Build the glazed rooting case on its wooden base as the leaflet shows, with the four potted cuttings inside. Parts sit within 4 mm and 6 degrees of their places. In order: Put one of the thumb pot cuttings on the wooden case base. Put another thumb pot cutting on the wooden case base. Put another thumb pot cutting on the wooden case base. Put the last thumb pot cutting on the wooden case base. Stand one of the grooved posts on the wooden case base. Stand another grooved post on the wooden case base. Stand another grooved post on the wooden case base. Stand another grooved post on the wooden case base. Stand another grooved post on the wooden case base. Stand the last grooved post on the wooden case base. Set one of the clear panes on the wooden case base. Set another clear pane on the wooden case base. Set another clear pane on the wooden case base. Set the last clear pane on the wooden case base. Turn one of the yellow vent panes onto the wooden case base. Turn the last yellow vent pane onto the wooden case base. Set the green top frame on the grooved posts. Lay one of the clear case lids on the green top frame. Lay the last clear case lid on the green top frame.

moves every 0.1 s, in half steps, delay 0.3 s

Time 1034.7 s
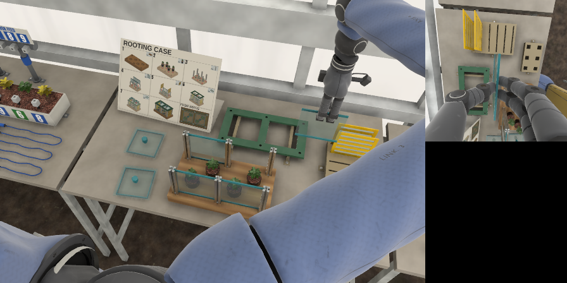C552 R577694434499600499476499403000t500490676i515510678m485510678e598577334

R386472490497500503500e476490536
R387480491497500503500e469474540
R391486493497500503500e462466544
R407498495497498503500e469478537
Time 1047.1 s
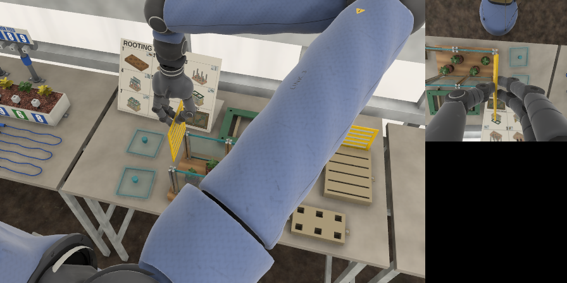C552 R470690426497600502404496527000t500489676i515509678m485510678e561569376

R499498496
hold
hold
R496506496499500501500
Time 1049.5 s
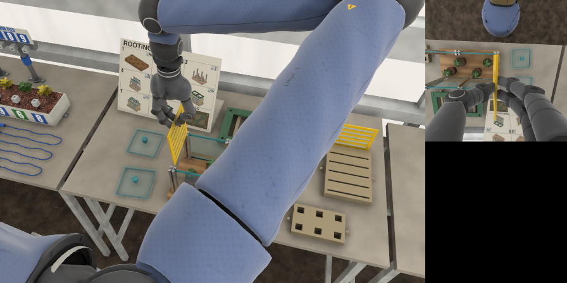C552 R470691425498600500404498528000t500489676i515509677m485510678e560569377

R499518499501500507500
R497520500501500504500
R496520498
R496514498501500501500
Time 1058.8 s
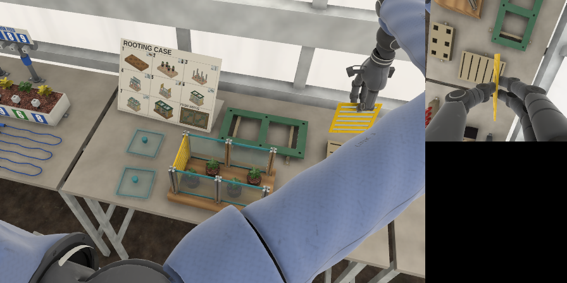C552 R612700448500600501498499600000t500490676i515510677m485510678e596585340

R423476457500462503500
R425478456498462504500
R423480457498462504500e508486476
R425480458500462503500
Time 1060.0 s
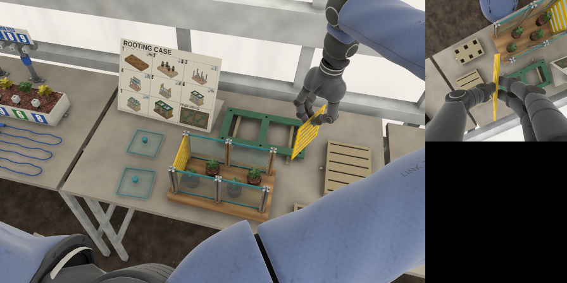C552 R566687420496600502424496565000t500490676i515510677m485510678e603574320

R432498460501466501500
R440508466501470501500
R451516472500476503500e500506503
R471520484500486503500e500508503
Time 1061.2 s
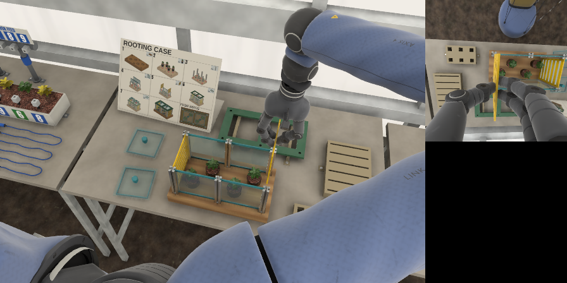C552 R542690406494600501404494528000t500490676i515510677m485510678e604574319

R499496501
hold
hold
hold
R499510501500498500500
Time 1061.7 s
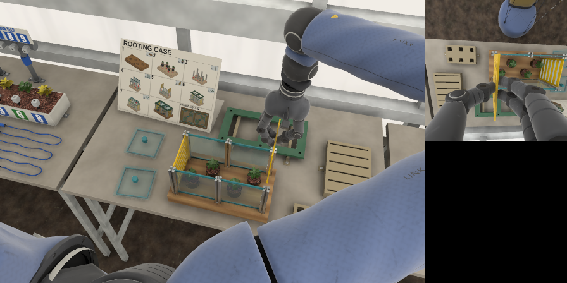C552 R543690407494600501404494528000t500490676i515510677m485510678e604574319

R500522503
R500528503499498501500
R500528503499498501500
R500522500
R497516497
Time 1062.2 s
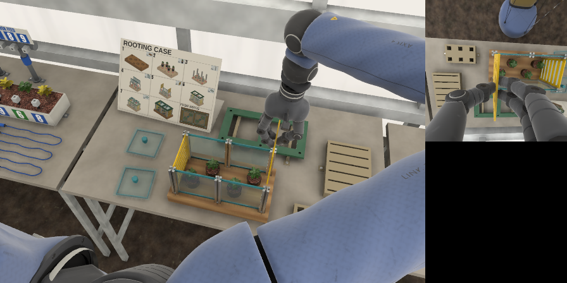C552 R543694407494600501404494527000t500490676i515510677m485510678e604577320

hold
hold
R496496498
hold
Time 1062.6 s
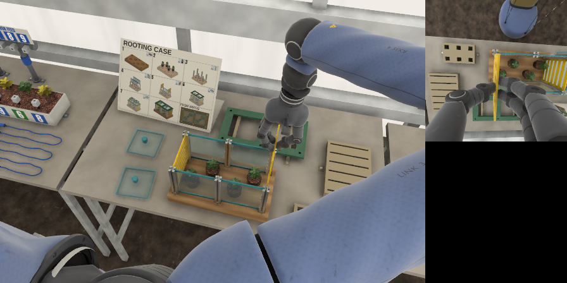C552 R543699408493600500404493526000t500490676i515510677m485510678e604579321

R497500500
R497516500e501504501
R497536497
R497560497
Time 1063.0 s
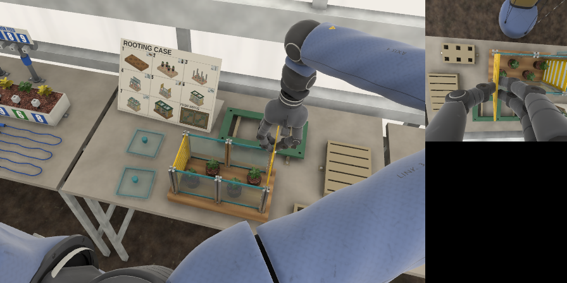C552 R543699408493600500404493526000t500490676i515510677m485510678e604579322

R497580500
R497588500e501544518
R497584497e500542517
R497572497e500538514
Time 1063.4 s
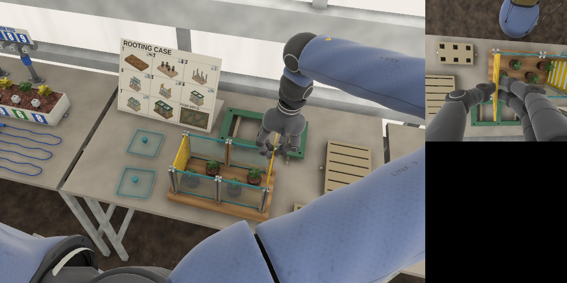C552 R543712408493600500404493526000t500490676i515510677m485510678e604585325

R497556497e501534507
R496536498e501524504
R497522497t500516492i500486494m500486494e501516501
R497510500t500505498i500495498m500495498
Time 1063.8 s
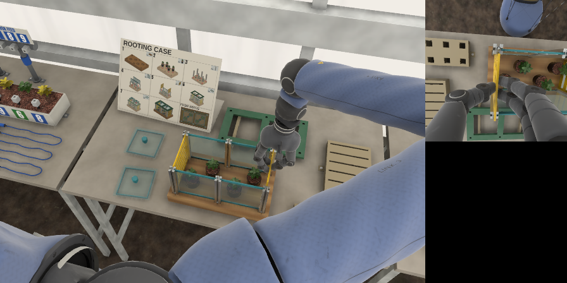C552 R543728408493600500404493526000t500490676i515510677m485510678e603592329

Rt500499500i500501500m500501500
Rt500498500i500502500m500502500
Rt500497500i500503500m500503500
Rt500496500i500504500m500504500
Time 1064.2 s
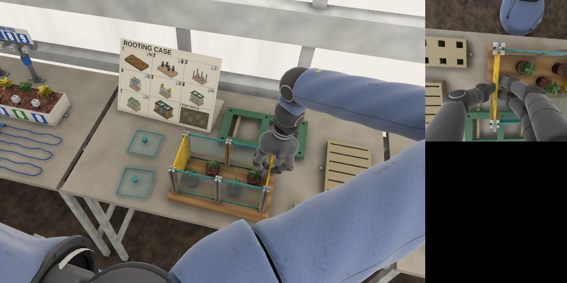C552 R543731407493600500404493526000t500489676i515511678m485511678e603594330

Rt500494500i500505500m500505500
hold
hold
R497496497
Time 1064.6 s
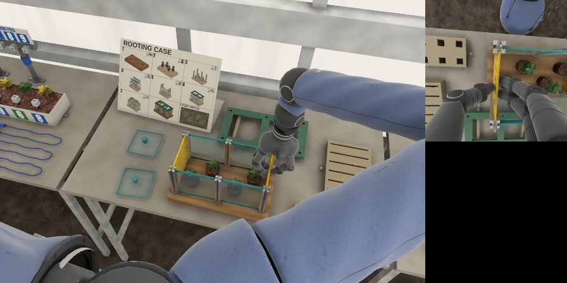C552 R543732408493600500404493526009t500484676i515515678m485515678e603594330

R497496497
hold
hold
R497476500t500495500i500505500m500505500
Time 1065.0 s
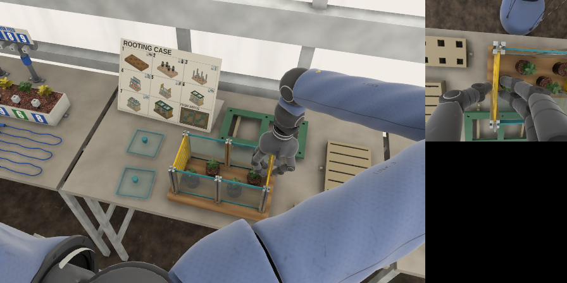C552 R543732408493600500404493526014t500481676i515517678m485517678e603594330

R498452507t500487500i500514500m500514500
R499432531t500486500i500515500m500514500
R500428555500500497500i500511500e482466531
R501446582m500505500e469470557
R502470598500498497500e461478570
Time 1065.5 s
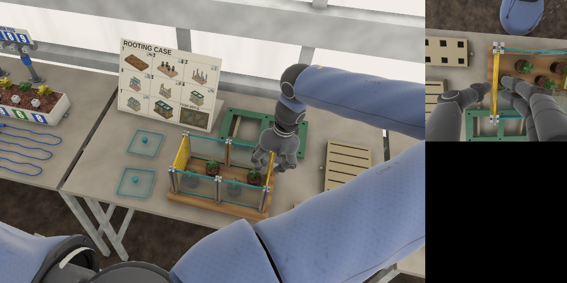C552 R543726409493600500404493526029t500473676i515525678m485525678e603590329

R504492603499498496500
R506500605500500494500
R504506606502500496500
R504510603502500496500e446510579
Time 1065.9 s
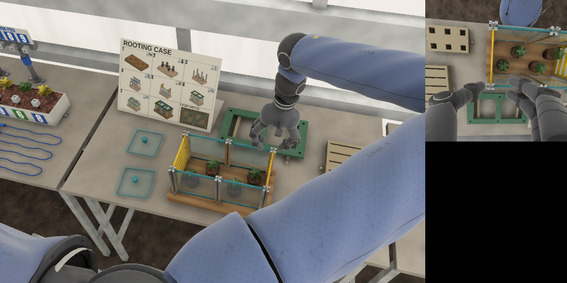C552 R544716427494600500403495525044t500466676i515533678m485532678e594585343

R504518601503500494500e440516582
R503528599e437530582
R502546592e439542575
R502562581502500496500e437552571
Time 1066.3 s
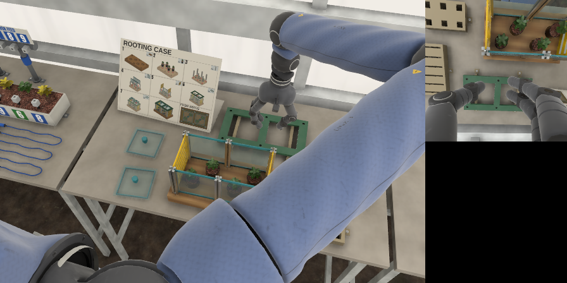C552 R546719450497600499403497525044t500466676i515533678m485532678e582587361

R503574564503500494500
R500580547
R502576526
R501566510
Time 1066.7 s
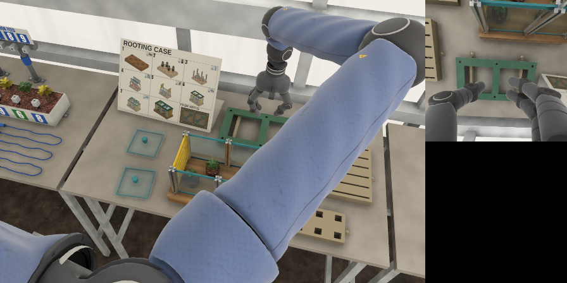C552 R546730470499600499403499525044t500466676i515533678m485532678e568597376

R499546501
R499528499
R497510497
hold
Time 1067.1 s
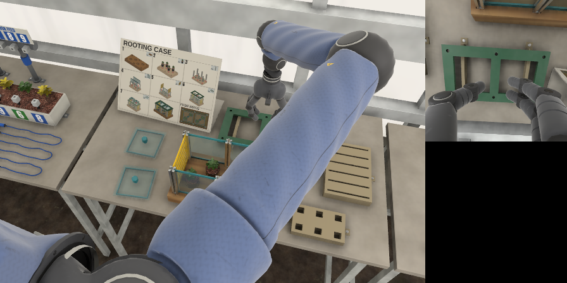C552 R547746476500600500403500525044t500466676i515533678m485532678e564607380

hold
hold
R499498499
R499500499
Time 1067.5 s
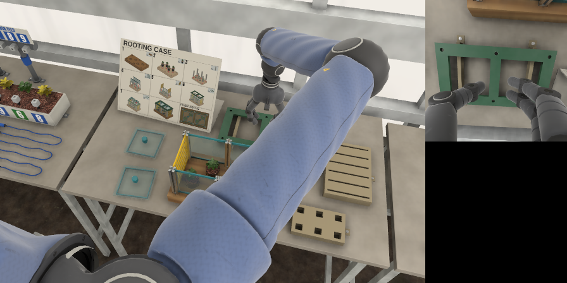C552 R547748476500600500403500525044t500466676i515533678m485532678e564608380

R500512500
R501528501e480524516
R503546500
R501554501
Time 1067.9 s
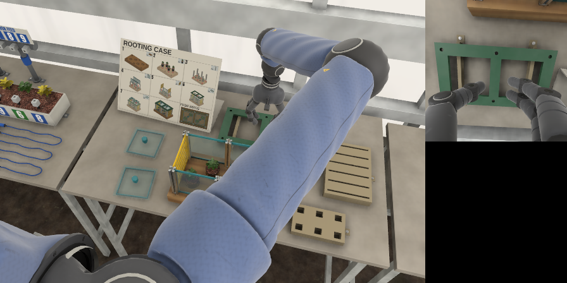C552 R547750476500600501403500525044t500466676i515533678m485532678e563610381

R499556499
R499542499t500503500i500496500m500496500
R499528499t500504500i500495500
R497516497m500496500
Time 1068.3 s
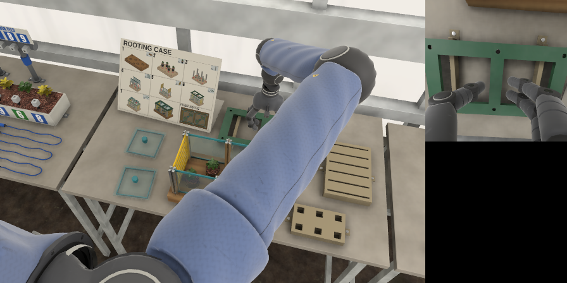C552 R548761476500600500403500525044t500466676i515533678m485532678e559617383

R497506497t500504500i500495500m500496500
Rt500504500i500496500m500496500
Rt500504500i500496500m500496500
Rt500504500i500496500m500496500
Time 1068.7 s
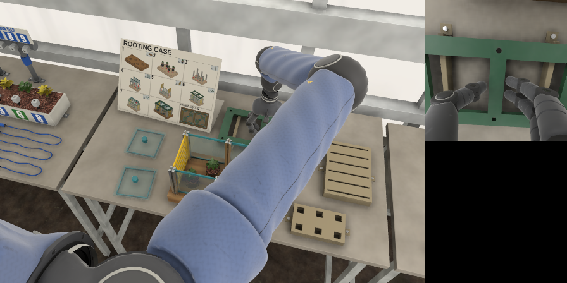C552 R548766476500600500403500525035t500470676i515528678m485528678e559621383

Rt500504500i500495500m500496500
Rt500499500i500499500m500501500
Rt500510496i500492497m500492497
Rt500521491i500484494m500484494
R499498499t500530487i500477491m500477492
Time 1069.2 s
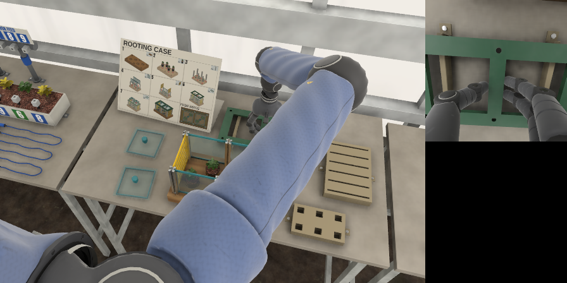C552 R548766476500600501403500525028t500474676i515524678m485525678e559620383

Rt500528487m500479492
Rm500478492
hold
Rt500527488
Ri500477491
R499486499
R499464499
R499434499
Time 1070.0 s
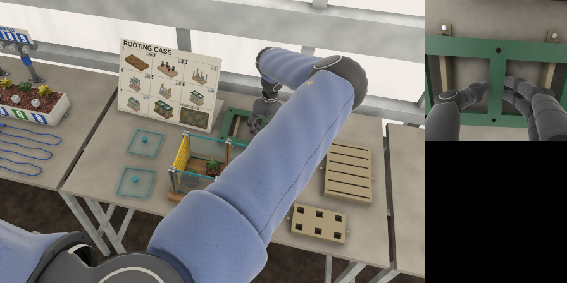C552 R548766476500600501403500525024t500477675i515523677m485523677e559621383

R496408496e513446496
R495392491
R490388487
R488390481
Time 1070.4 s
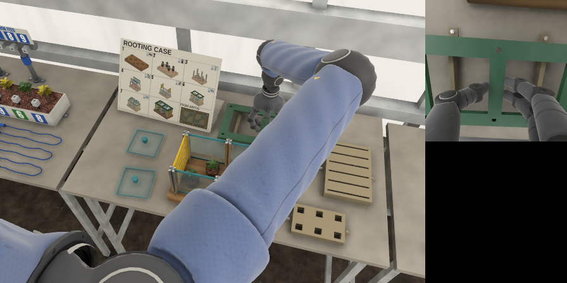C552 R548755476500600501403500525024t500477675i515523677m485523677e562612381

R481392477e513434485
R475398465
R466406452
R456422437
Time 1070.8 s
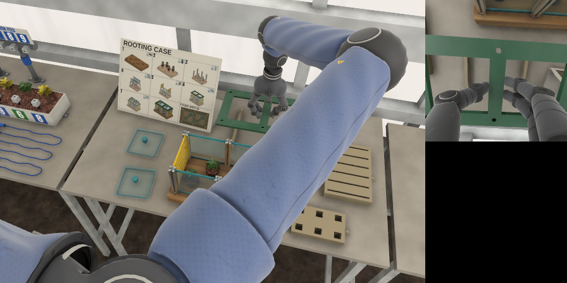C552 R546732473500600501403500525024t500477675i515523677m485523677e569597376

R448444422
R443468414e531480463
R437488408e528494468
R436500406e526500470
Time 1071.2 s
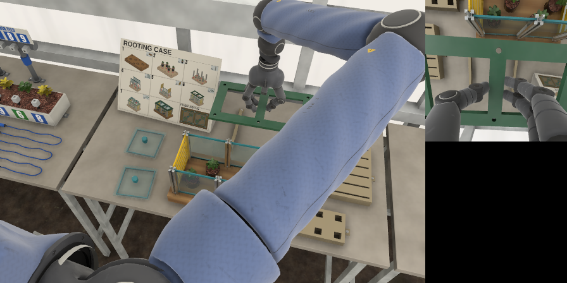C552 R538716460500600502403500525024t500477675i515523677m485523677e576586367

R437504405e525504471
R436504406497500503500e522510477
R436502406e520508478
R437504408e516510482
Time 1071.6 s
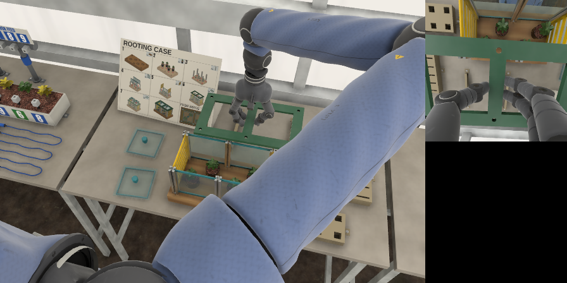C552 R525715441501600502403500525024t500477675i515523677m485523677e582584359

R439504409e513510485
R446500419e509504489
R452500432499500501500e510506490
R463500450e507510493
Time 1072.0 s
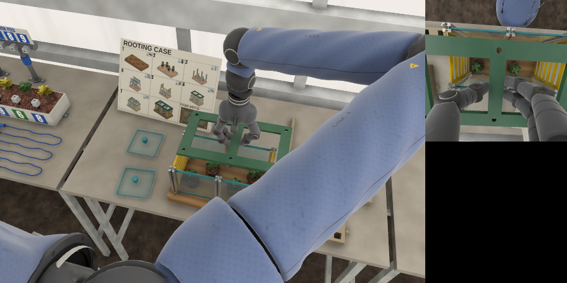C552 R513716421500600501403499525024t500477675i515523677m485523677e586585355

R475500465e504508496
R486500480e504506496
R493496493e504502496
Re504502496
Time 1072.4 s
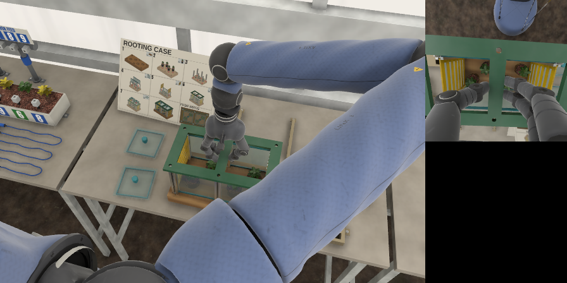C552 R506717410499600501403499525024t500477675i515523677m485523677e587586355

hold
R497496497
R498502504
R501510518
R505516528501500501500
R506520533
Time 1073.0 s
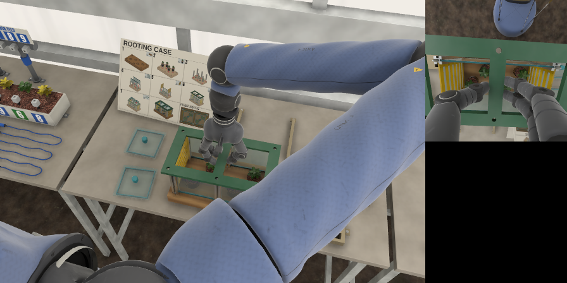C552 R505717409499600501403499525024t500477675i515523677m485523677e586586355

R504522524
R500524511
R497520503e498512504
R496514498
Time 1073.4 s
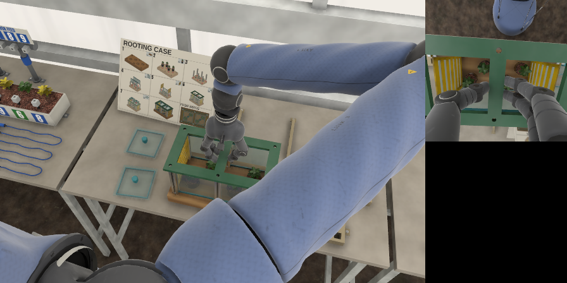C552 R507722415498600501403498525024t500477675i515523677m485523677e585590357

R496506498
R499502499
R499498499
hold
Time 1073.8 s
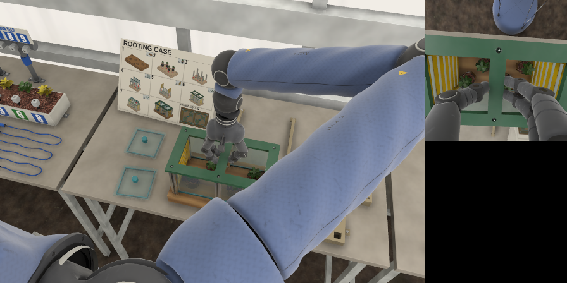C552 R506726416498600501403498525024t500477675i515523677m485523677e585591358

hold
Rt500514495i500488496m500489497
Rt500499500i500499500m500499500
Rt500499500i500501500m500501500
Rt500498500i500503500m500503500
Rt500497500i500504500m500504500
Rt500493500i500508500m500507500
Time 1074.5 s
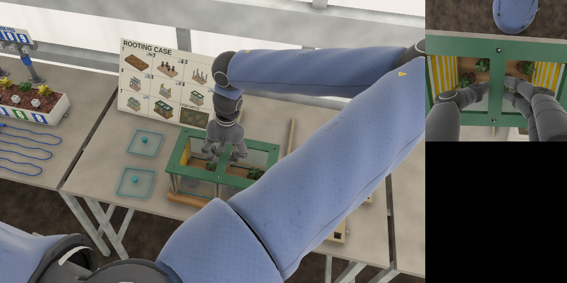C552 R507726416498600501403498525026t500475676i515524678m485524678e585592358

Rt500492500
Rt500495501
Rm500502500
hold
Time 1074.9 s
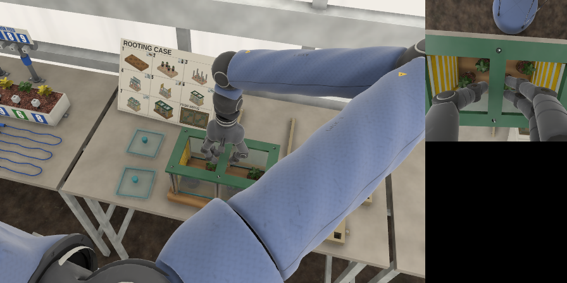C552 R507727416498600501403498525037t500470676i515529678m485529678e585592358

hold
Rm500501500
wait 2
R499478499
R497454500
R490428504
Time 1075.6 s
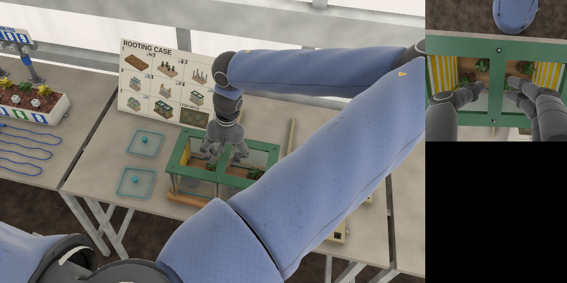C552 R507727416498600501403498525044t500466677i515533678m485532678e585592358

R480416508e494454497
R458428526e471456525
R431452543t500504500i500496500m500496500e451472552
R415480556t500505500i500495500e437494571
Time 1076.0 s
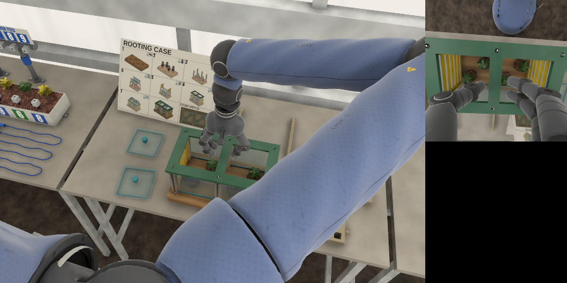C552 R505714417498600502403498525044t500466677i515533678m485532678e585584357

R412500559500500497500t500505500m500496500e429502576
R412512556i500498500m500499500
R414516554t500511497i500492498m500492498
R414520554t500503499i500498500m500498500
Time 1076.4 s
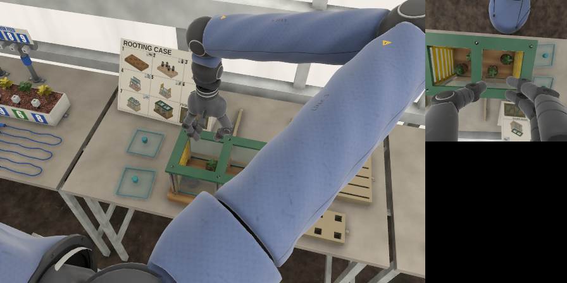C552 R489708428499600501403499525036t500471677i515529678m485529678e571580371

R411524554t500509497i500492498m500493498e419524566
R412524556t500495501i500502501m500502501e418524562
R412526556500498500500t500495502e415530559
R414532554e414532554
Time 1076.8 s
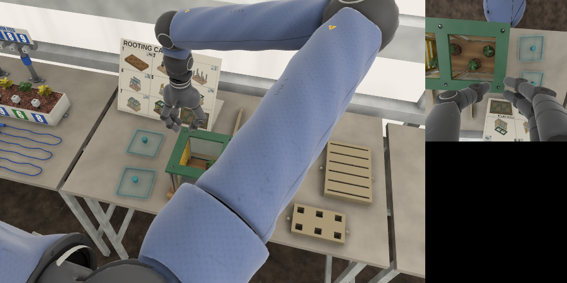C552 R471713440499600501403499525025t500477675i515524677m485525677e554584386

R415536553t500497501
R419542552
R425548549
R430560545
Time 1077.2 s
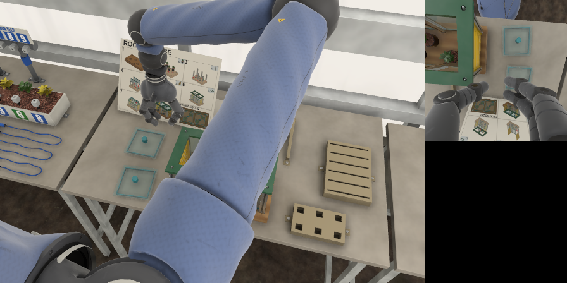C552 R452720452500600500403500524031t500473677i515526678m485526678e534590398

R434570541e417554532
R445578533
R460580524504500499500i500501500
R476578512
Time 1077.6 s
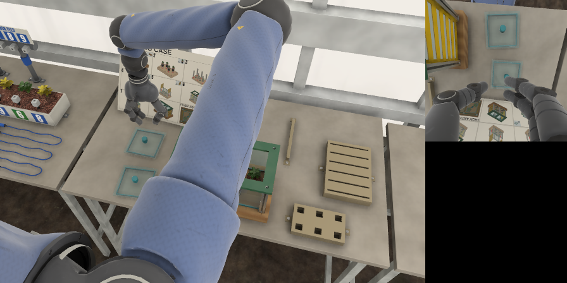C552 R437733462499600499403500524032t500472677i515526678m485526678e516601405

R486560508
R497542503
R497528497
hold
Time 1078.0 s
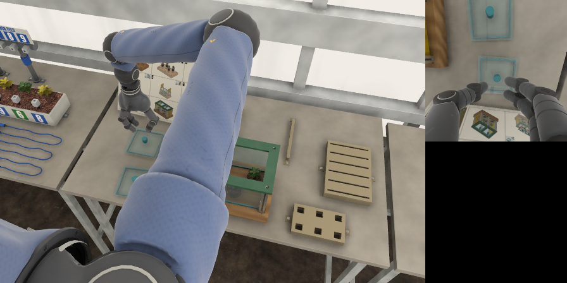C552 R431749466500600500403500525032t500472677i515527678m485526678e506613408

R497502497
hold
hold
R500516500
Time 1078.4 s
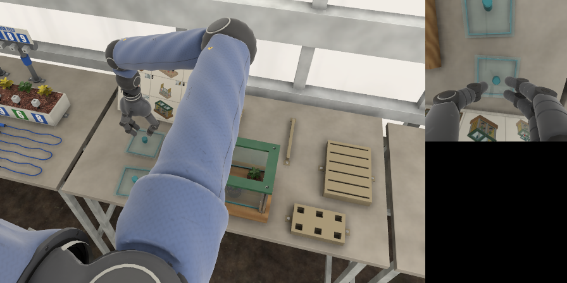C552 R430753466500600501403500525032t500472677i515527678m485526678e506615407

R503536500
R503548500
R501548501t500504500i500496500m500497500
R499538499t500505500m500496500
R499522499t500505500i500495500
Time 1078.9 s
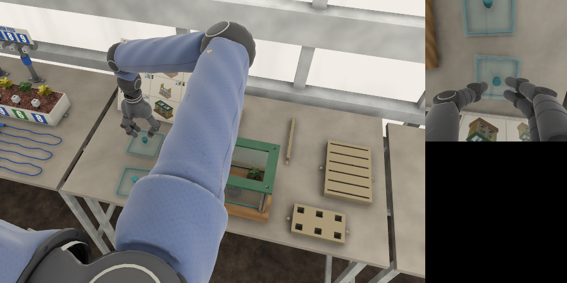C552 R431759466500600501403500525032t500472677i515527678m485526678e505620407

R499508499t500505500i500495500m500496500
Rt500505500i500495500m500496500
Rt500505500i500495500m500496500
Rt500505500i500495500m500496500
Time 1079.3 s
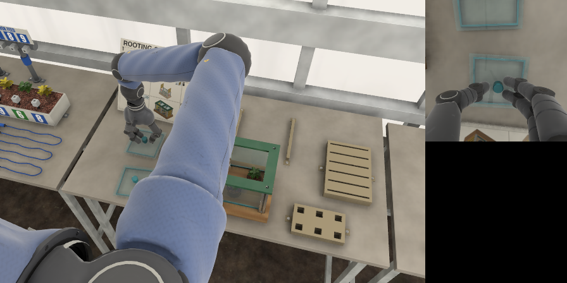C552 R431766467500600501403500525023t500477676i515522678m485523678e504625407

Rt500505500i500495500m500496500
Rt500499500i500495500m500496500
Rt500502499i500498499m500499500
Rt500508496i500495497m500495498
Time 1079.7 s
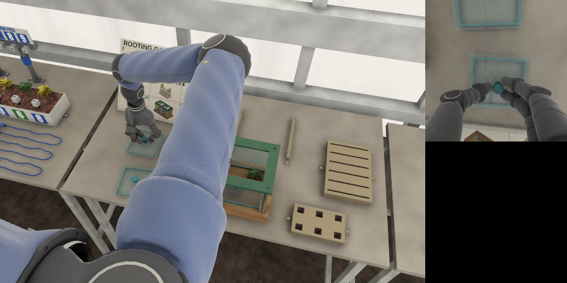C552 R432766467500600501403500525013t500483677i515517678m485518678e504625407

R496494498t500515494i500492496m500492497
R496476498t500516494i500490496m500491496
R499454499t500514494
R500426497t500513495i500489496m500490496
R502406496
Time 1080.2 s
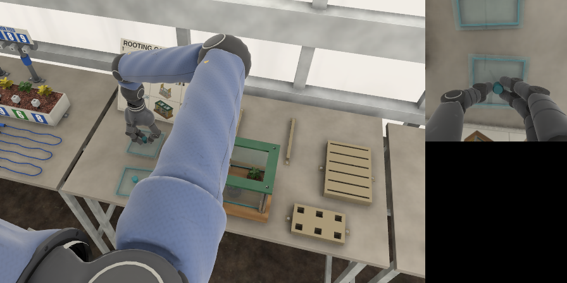C552 R431765467500600501403500525010t500484676i515516678m485517678e504624407

R506396492
R512394489e530436499
R519396482
R527400477
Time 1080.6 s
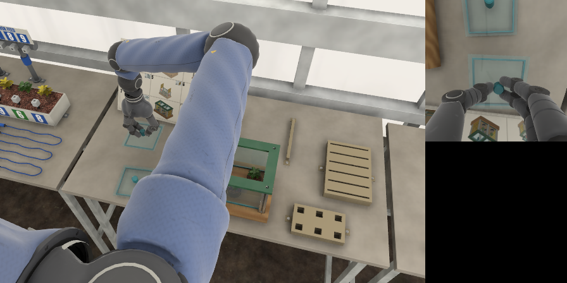C552 R432749466500600502403499525009t500485676i515516678m485517678e510613407

R536402471497500500500e551436482
R545414460e557440476
R554426452e567450469
R564442445e577462462
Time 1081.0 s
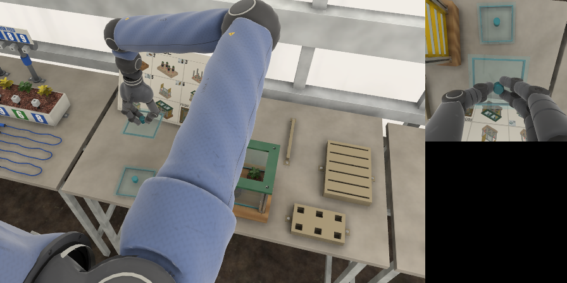C552 R437727462500600502403499524009t500485676i515516678m485517678e521598403

R572454440e582474458
R577470436e583480454
R578482434499502501500e586488448
R578488434e588496444
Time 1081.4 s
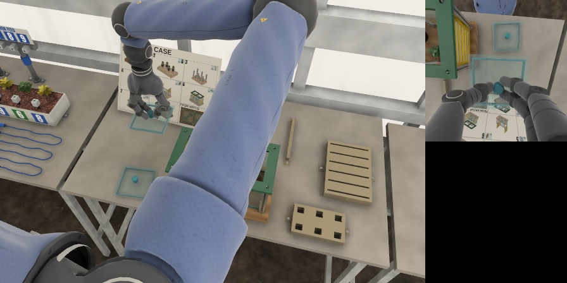C552 R450713452500600502403499524009t500485676i515516678m485517678e538588396

R578492431e585500441
R578494431e578494440
R575494434
R571496438
